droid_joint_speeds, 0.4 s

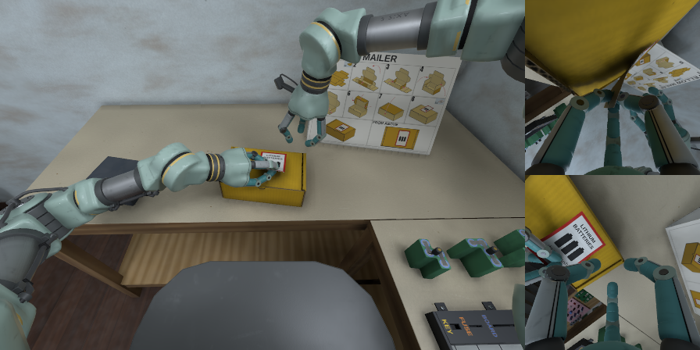R joints 117 21 -119 88 -91 79 -72, 567 -100 153, 13 5 -99, 31 -95 -1, 40, tips 0 -28 146, 24 14 146, -24 14 146. L joints 58 39 -67 124 -143 51 88, 492 -24 108, 42 -79 -44, 91 39 15, 0, tips 0 7 145, 6 -4 147, -6 -1 147. Torso joints 283. Base. Head 0 48. Camera 105 0 516, 67 0 -75, 0 -100 0

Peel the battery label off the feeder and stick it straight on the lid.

[-0.21, -0.31, -0.02, -0.22, -0.09, -0.07, 0.10, 0.72, 0.000, 0.000, 0.000, 0.000, 0.000, 0.000, 0.000, 0.000, 0.000, 0.00, 0.00, 0.00, 0.01, -0.01, 0.01, 0.00, 0.94, 0.000, 0.000, 0.000, 0.000, 0.000, 0.000, 0.000, 0.000, 0.000, 0.000, 0.000, 0.000, 0.000, 0.00, 0.00]
